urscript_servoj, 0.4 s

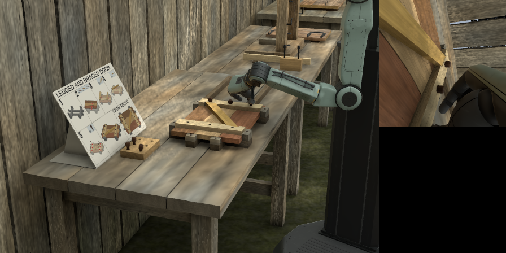R joints 54 -6 116 -53 -85 4, 146 -419 92, -71 -14 -69, 16 -99 4, 12, tips 22 35 149, 21 80 150, 8 52 89, -13 49 79. Torso joints 669. Base. Camera 2073 912 870, -71 -60 -36, -64 77 -1
servoj([0.9390, -0.0990, 2.0317, -0.9249, -1.4814, 0.0636])
rq_move(228)
set_thumb([0.022, 0.035, 0.149])
set_index([0.021, 0.080, 0.150])
set_middle([0.008, 0.052, 0.089])
set_ring([-0.013, 0.049, 0.079])
set_torso([0.669])
set_base([0.000, 0.000, 0.0000])

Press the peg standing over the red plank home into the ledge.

servoj([1.1518, -0.0641, 2.2671, -0.6879, -1.5587, -0.1925])
rq_move(226)
set_thumb([0.020, 0.033, 0.148])
set_index([0.020, 0.079, 0.150])
set_ring([-0.013, 0.048, 0.079])
set_base([0.000, 0.000, 0.0003])
